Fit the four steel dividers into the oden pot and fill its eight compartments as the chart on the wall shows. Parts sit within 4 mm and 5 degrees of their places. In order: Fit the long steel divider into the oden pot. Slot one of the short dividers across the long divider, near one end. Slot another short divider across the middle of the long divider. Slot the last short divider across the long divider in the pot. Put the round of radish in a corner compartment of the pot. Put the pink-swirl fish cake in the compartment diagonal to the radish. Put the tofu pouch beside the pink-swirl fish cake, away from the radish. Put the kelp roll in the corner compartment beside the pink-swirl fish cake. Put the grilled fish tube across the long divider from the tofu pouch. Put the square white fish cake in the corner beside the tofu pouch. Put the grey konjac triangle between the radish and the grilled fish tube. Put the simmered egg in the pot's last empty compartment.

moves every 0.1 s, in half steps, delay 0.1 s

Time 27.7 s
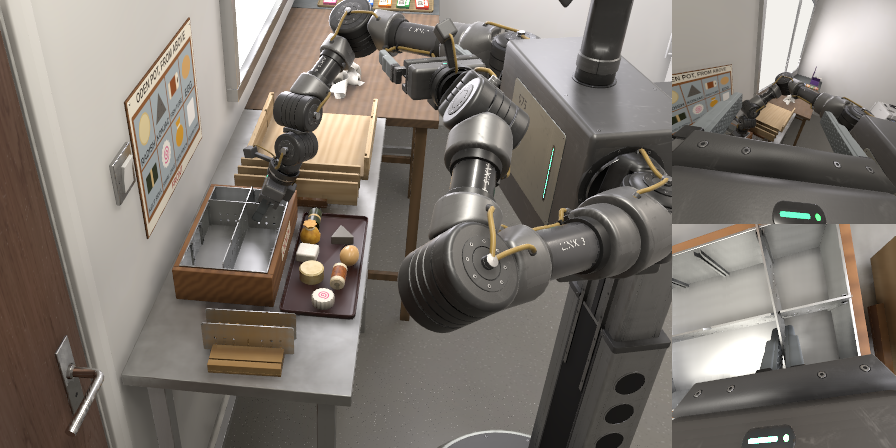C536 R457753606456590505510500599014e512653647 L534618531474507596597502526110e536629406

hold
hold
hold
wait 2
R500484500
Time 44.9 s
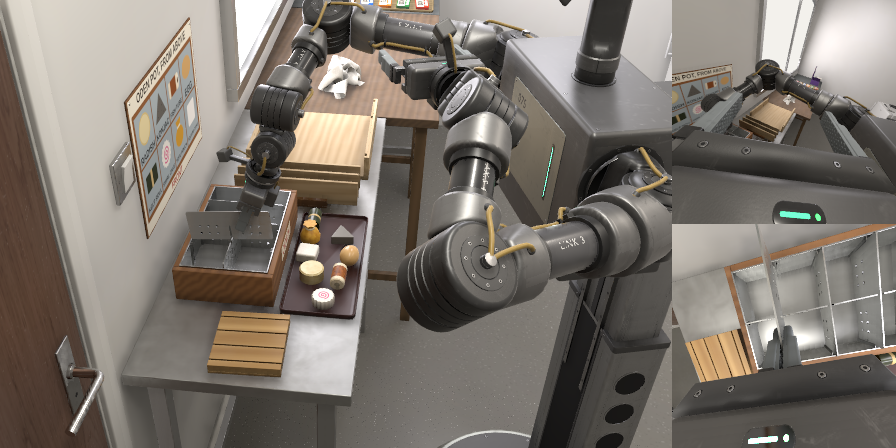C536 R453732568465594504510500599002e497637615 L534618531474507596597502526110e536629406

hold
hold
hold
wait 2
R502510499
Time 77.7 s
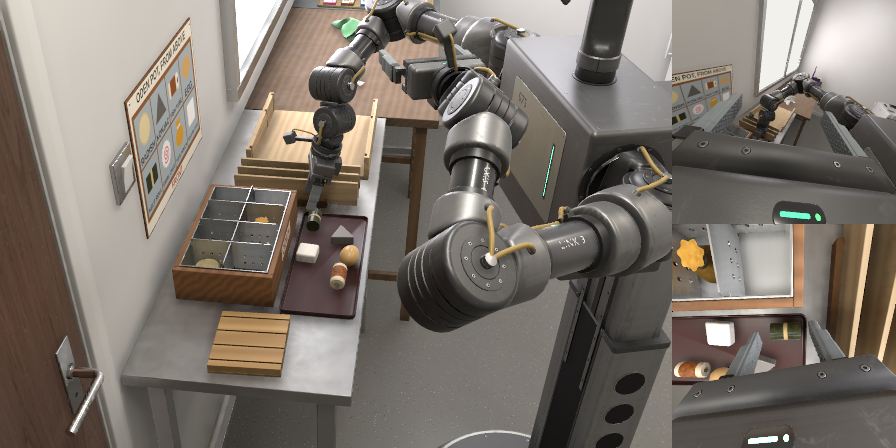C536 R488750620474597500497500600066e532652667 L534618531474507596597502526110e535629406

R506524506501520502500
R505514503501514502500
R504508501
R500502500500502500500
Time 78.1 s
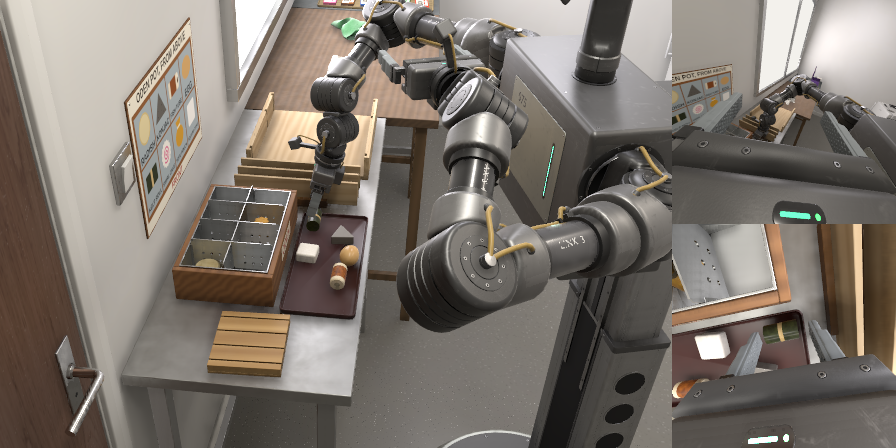C536 R489754621474596503509499600066e532655666 L534618531474507596597502526110e535629406

R500500500
R500500500
hold
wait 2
R502504493500498500497
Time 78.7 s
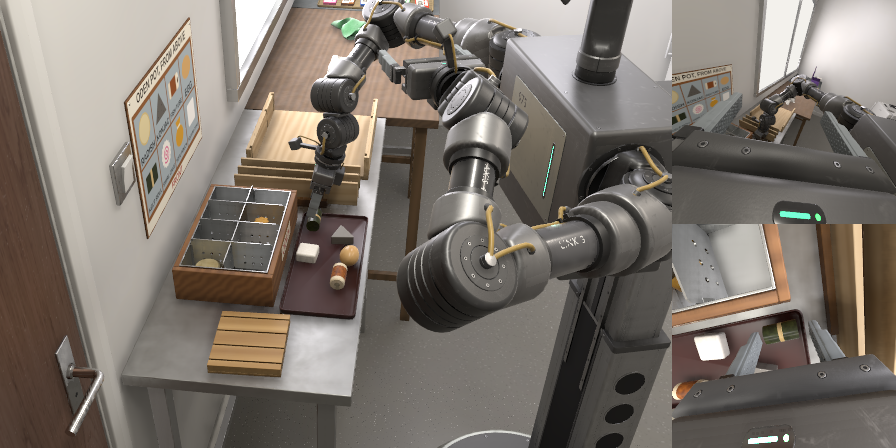C536 R489754621474596503509499600066e531655666 L534618531474507596597502526110e535629406

R502512487500496500500
R503526489
R501534496500500500497
R500528500
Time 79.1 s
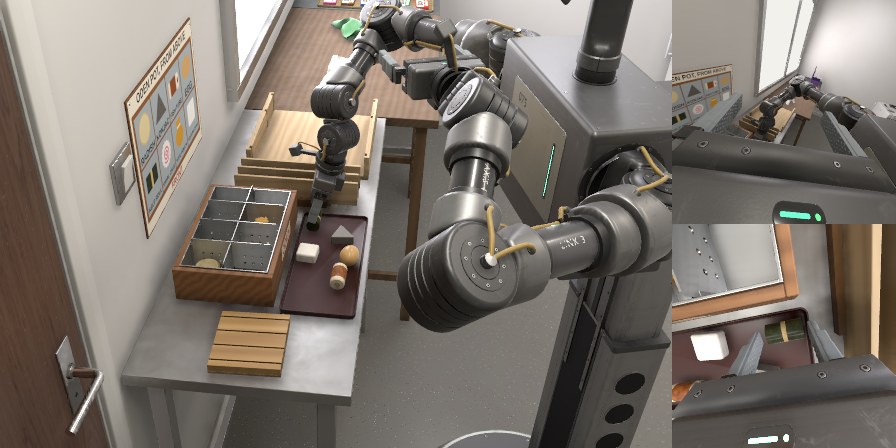C536 R489759619474596502507499600060e530657664 L534618531474507596597502526110e535629406

R500520500500500500497
R502510499
R502504499500500500497
hold
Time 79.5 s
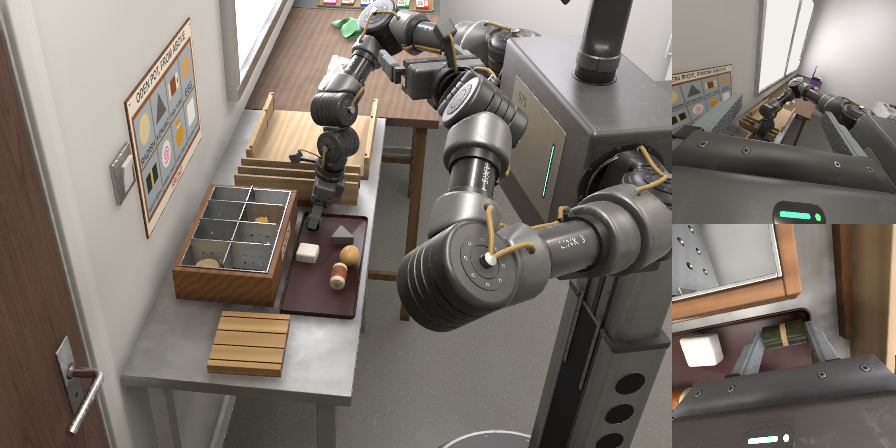C536 R489762619474596502507499600054e529659664 L534618531474507596597502526110e535629406

R500500500500500500497
hold
hold
hold
hold
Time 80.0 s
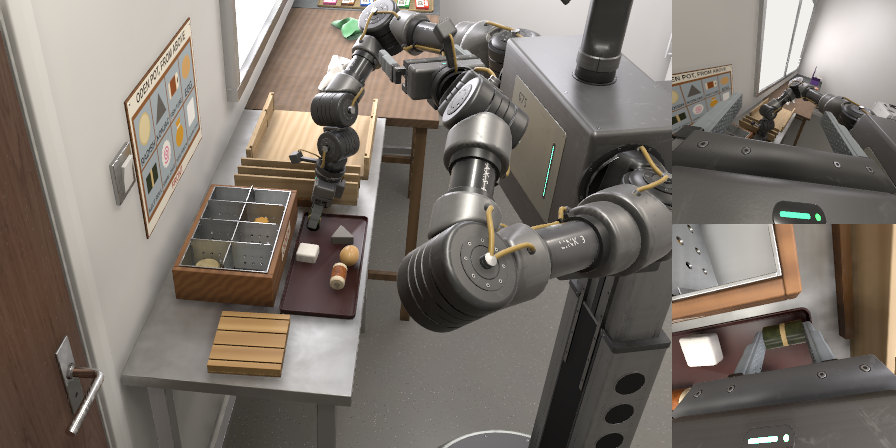C536 R489762619474596502507499600051e529659664 L534618531474507596597502526110e535629406

hold
R500500500500500500497
R500500500500500500496
R500500500500500500509
hold
R500500500500500500497
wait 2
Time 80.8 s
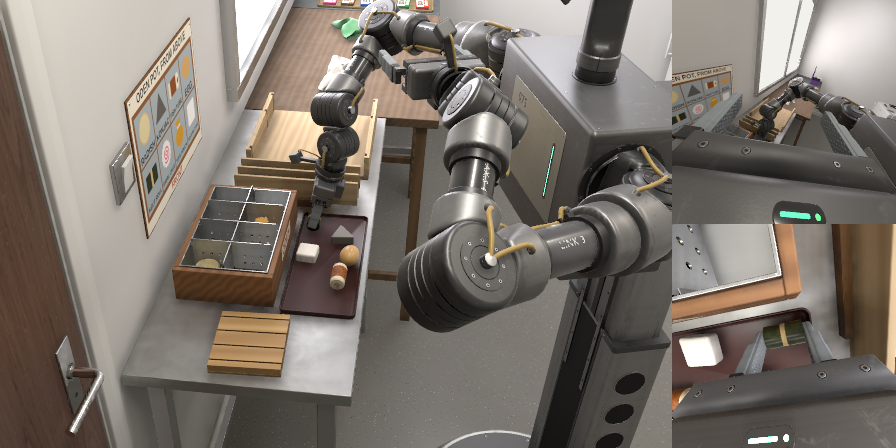C536 R489762619474596502507499600049e529659664 L534618531474507596597502526110e535629406

hold
hold
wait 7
R500484500
R500466500
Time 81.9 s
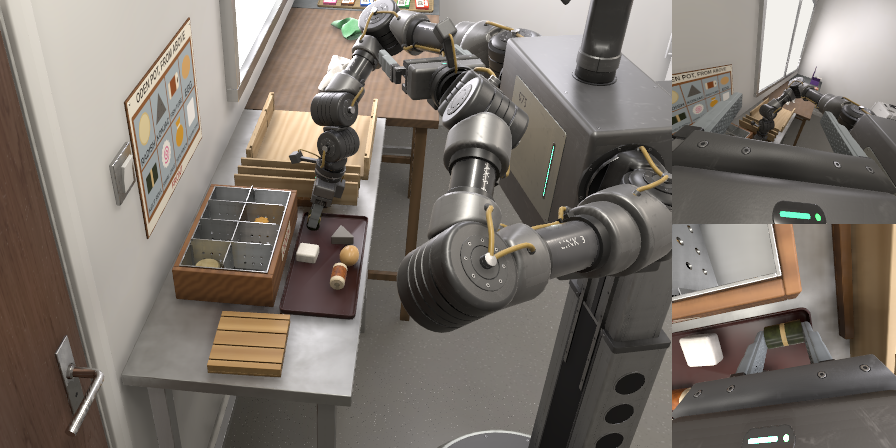C536 R489761619474597502507500600048e530658664 L534618531474507596597502526110e535629406

R499440496500496500500
R497424489500492500500
R490426480500480500500e498458499
R484442469500470500500e490464495
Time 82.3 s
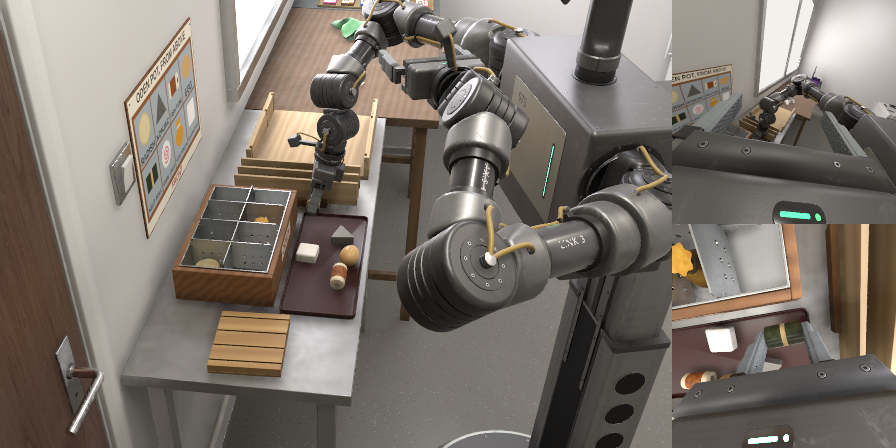C536 R488747617474596500500500600048e531651666 L534618532474507596597502526110e535629406

R481452464500464500500e489476493
R478454463499462498500
R477460459499464498500
R478466456500464500500
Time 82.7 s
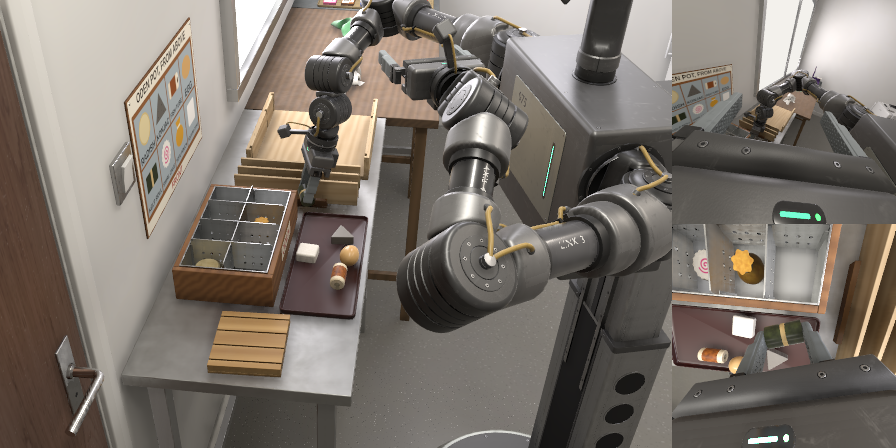C536 R484737609475597493473500596048e528647663 L534618532474507596597502526110e535629406

R477474453500464500500
R474482449500464500500
R472492448500464500500
R471496444500462500500
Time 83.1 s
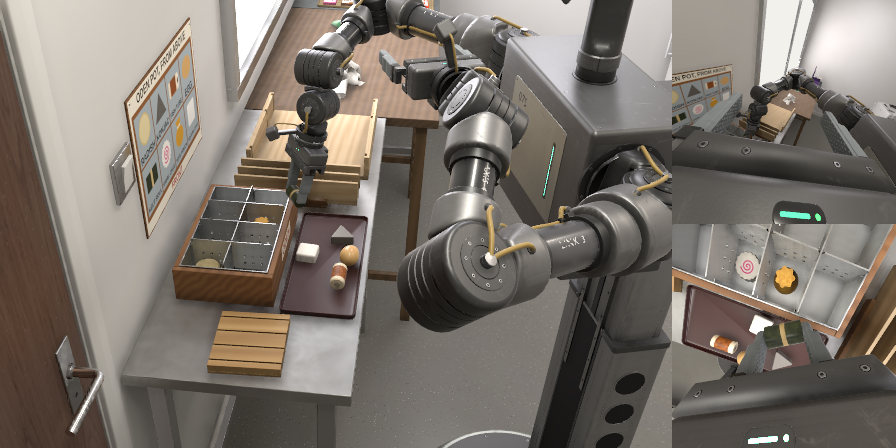C536 R478733598478597487448500586048e521645657 L534618531474507596597502526110e535629406

R471500444500464500500
R471502444500464500500
R471502444498464501500
R472502444498464501500e466492456
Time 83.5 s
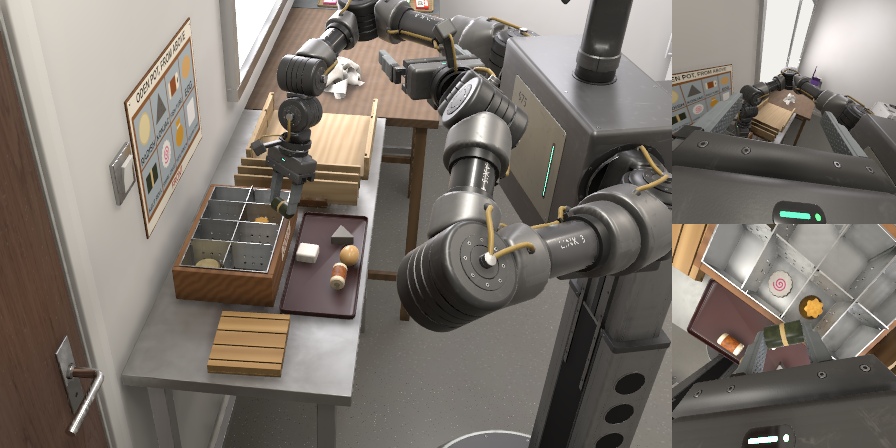C536 R472734586483597481427500568048e513645648 L534618531474507596597502526110e535629406

R472502444500464500500e465494452
R470502442501464502500e465498446
R471504444500464500500
R471500444500462500500
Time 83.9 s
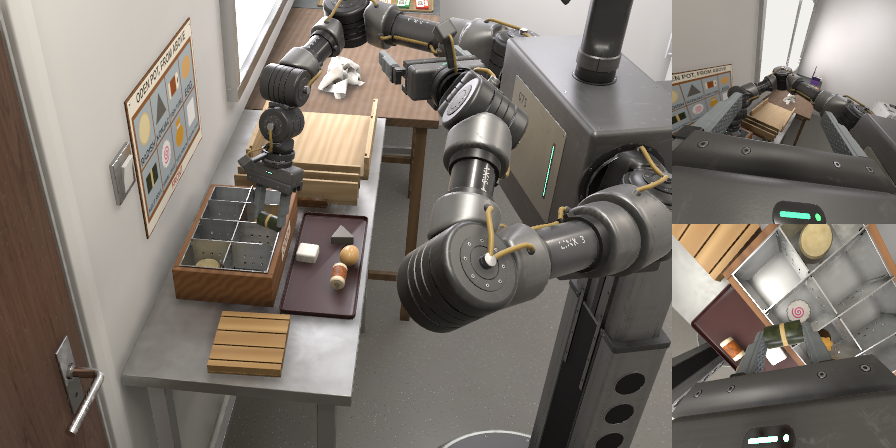C536 R465734572489597476410501543048e506644637 L534618531474507596597502526110e535629406

R473502445500464500500
R473502445498464501500
R475502451498468501500
R479502458501474502500
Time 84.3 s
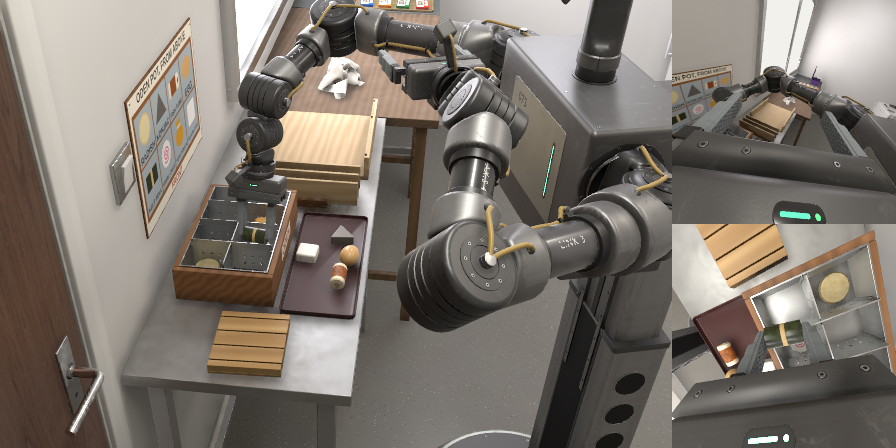C536 R460735563495596474402501521048e500644624 L534618531474507596597502526110e535629406

R485500471501482502500
R490500482500488500500
R495500491500494500500
R498500499500498500500
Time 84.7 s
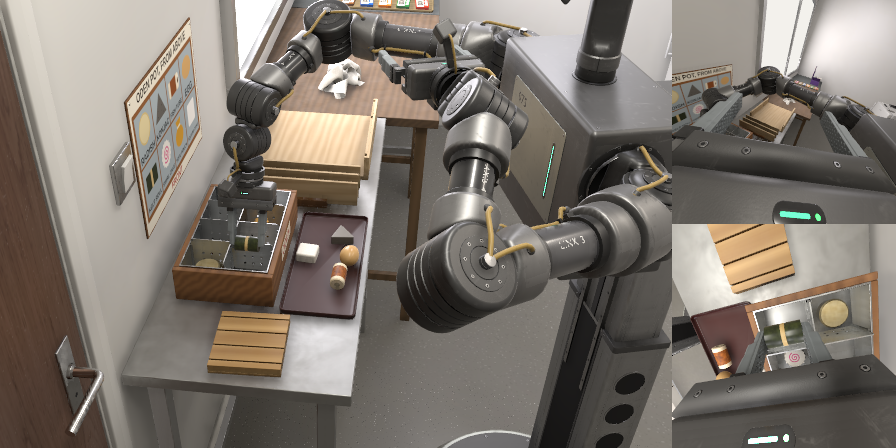C536 R457735558498597474401500511048e498644618 L534618531474507596597502526110e535629406

R500498500
hold
hold
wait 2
R500512500
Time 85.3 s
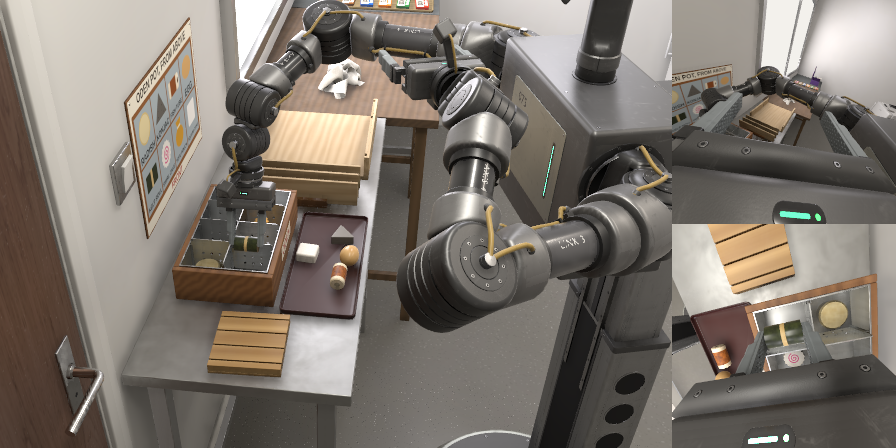C536 R457735558498597474401501511048e498644618 L534618531474507596597502526110e535629406

R500528500500498500500
R500552500
R501570502
R501572502
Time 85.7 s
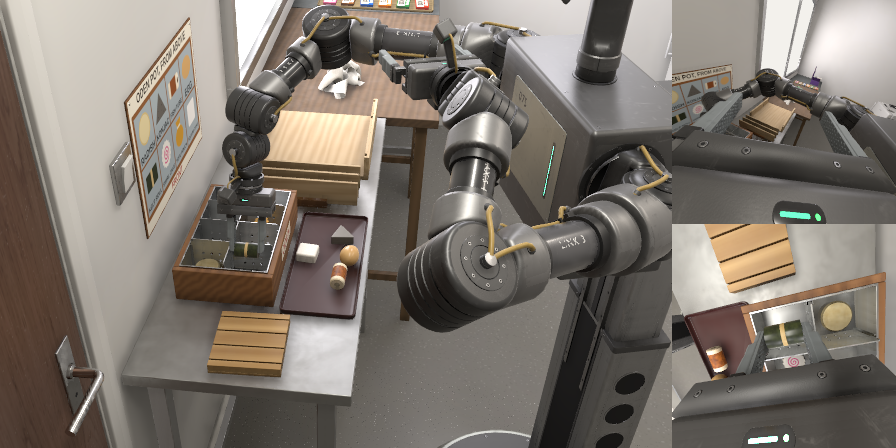C536 R457743558498597474400501510048e497650616 L534618531474507596597502526110e535629406

R501560502
R502540499
R502526499
R500512500
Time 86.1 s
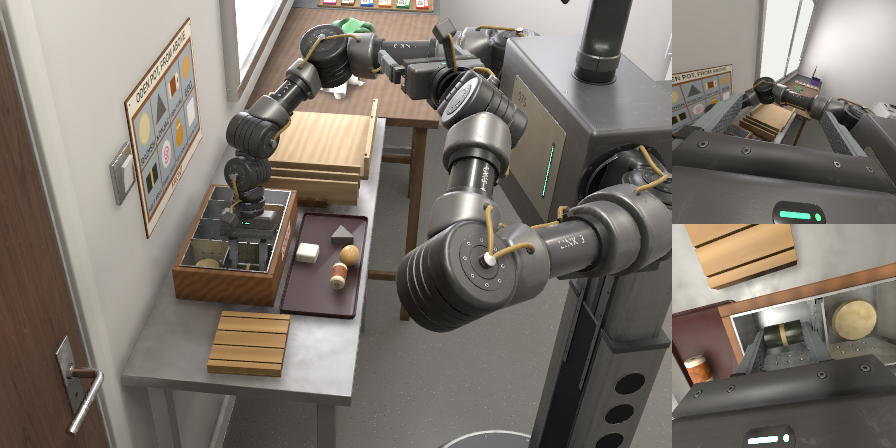C536 R457754558498597474400501510048e497657614 L534618531474507596597502526110e535629406

hold
R500500500
hold
hold
R500500500500500500509
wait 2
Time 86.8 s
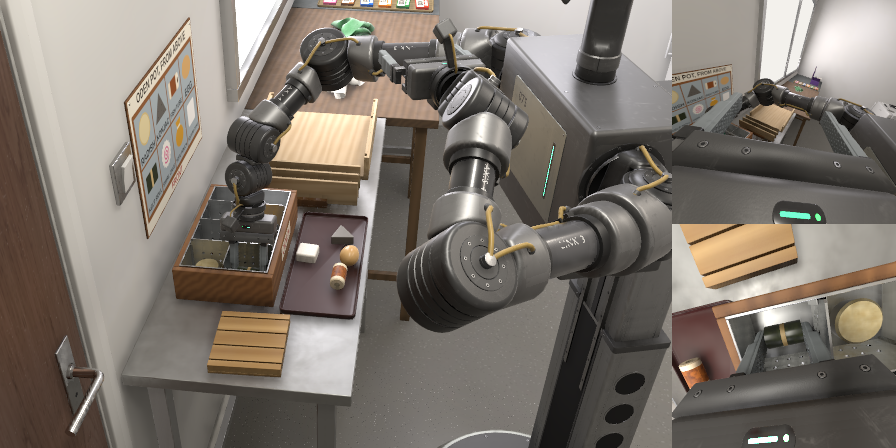C536 R457756558498596474400501510048e497657614 L534618531474507596597502526110e535629406

hold
hold
hold
R500492500
R500480500
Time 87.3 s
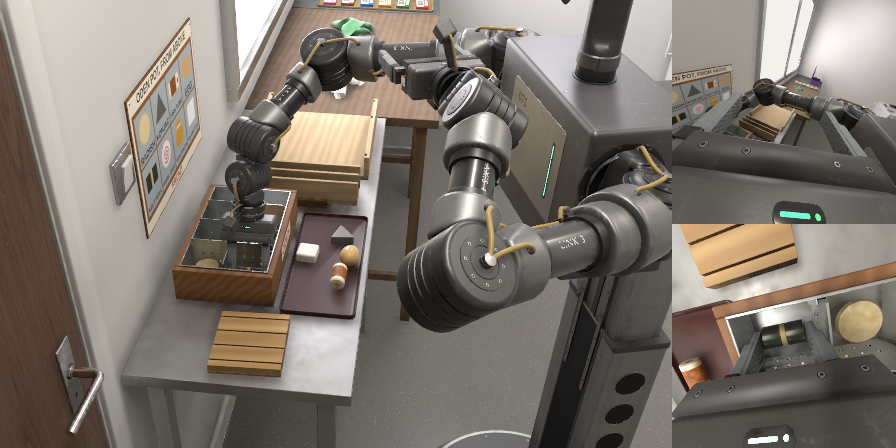C536 R457755558498597474400501510057e497657614 L534618531474507596597502526110e535629406

R500462500
R500448500
R500432500
R507428502500500500492
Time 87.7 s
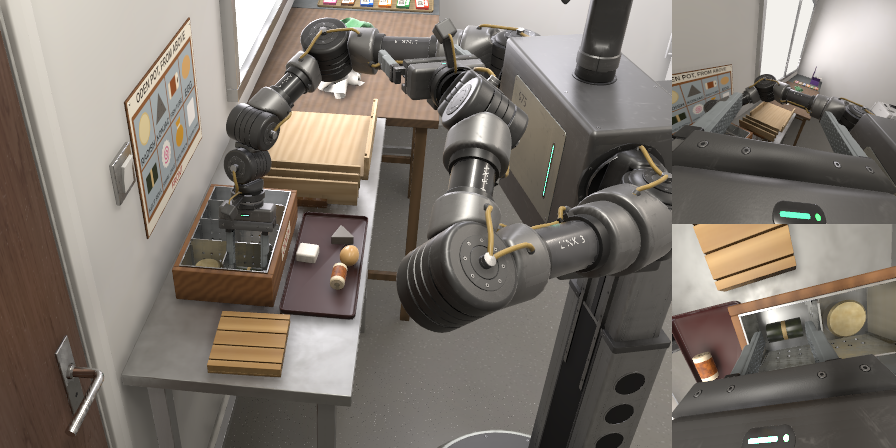C536 R457745558498596474400500510057e497650617 L534618531474507596597502526110e535629406

R537436505
R570456510502502499490e517464549
R587490518
R593518518
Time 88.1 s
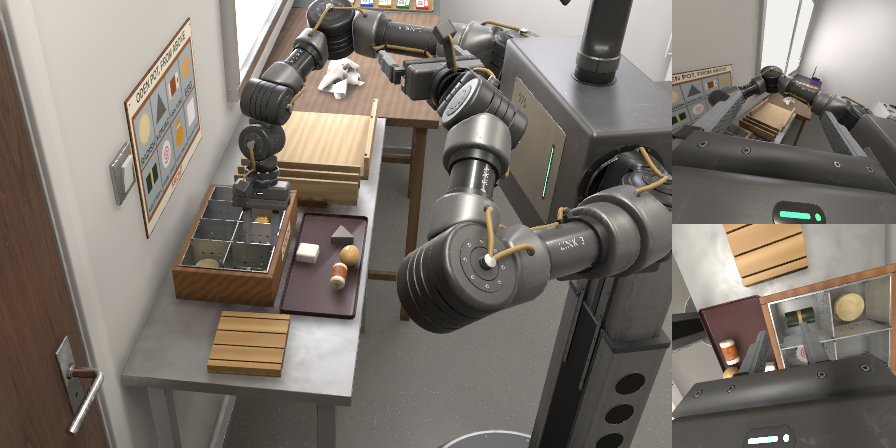C536 R469735560497597475401500511043e501644626 L534618531474507596597502526110e536629406

R593538516499502498500
R590550515
R588554513
R585552512502502499500
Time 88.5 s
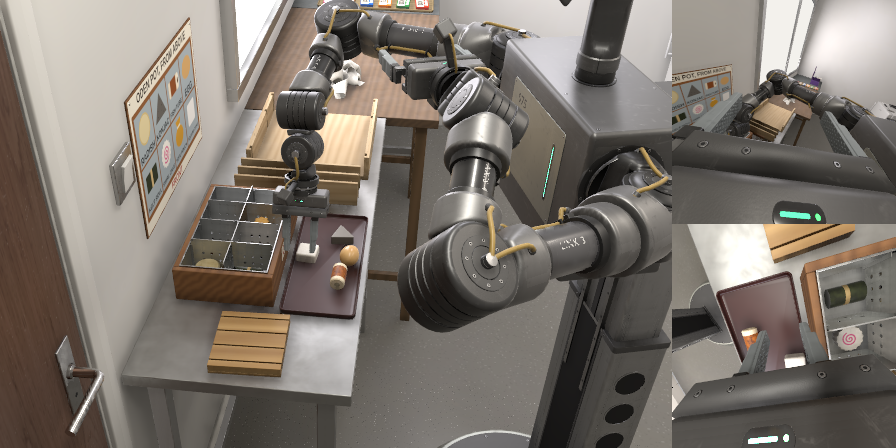C536 R489745563497597475401500512043e505651634 L534618531474507596597502526110e536629406

R574544511
R562536511e509526510
R544526508e507516508
R528516504
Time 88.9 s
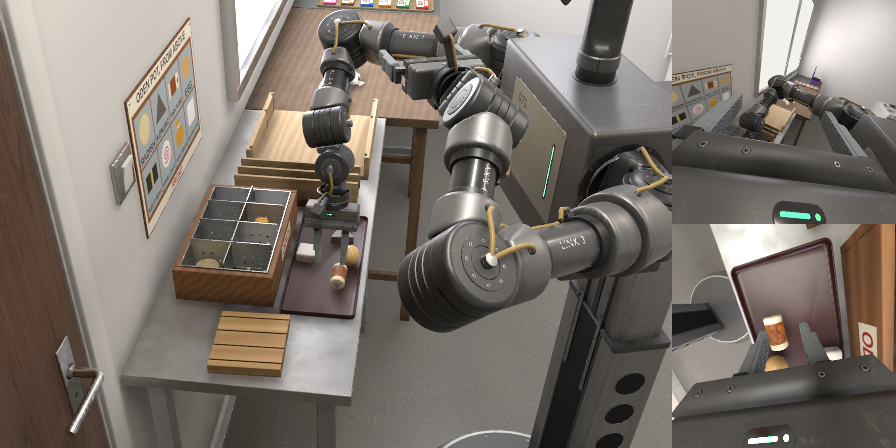C536 R502753565497597475401500513043e506656637 L534618531474507596597502526110e535629406

R516510504
hold
hold
R500500500
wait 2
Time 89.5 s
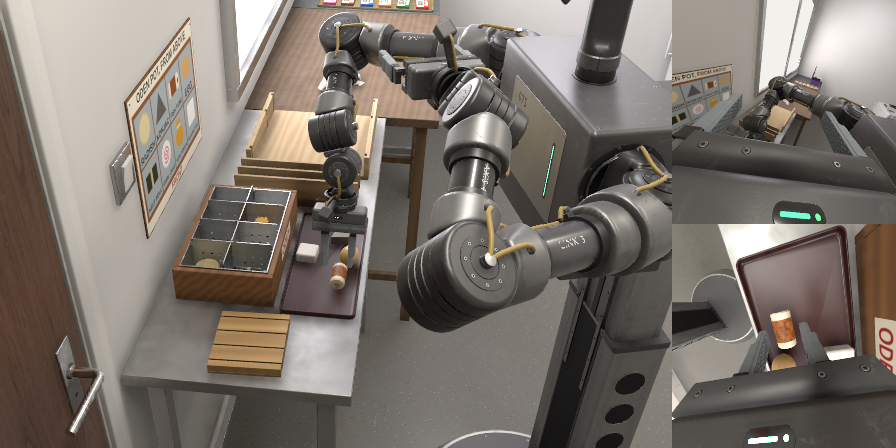C536 R504754566497597475401500513043e507658637 L534618531474507596597502526110e535629406

hold
R502510499
R502522499500498500500
R504536499
R502540499500498500497
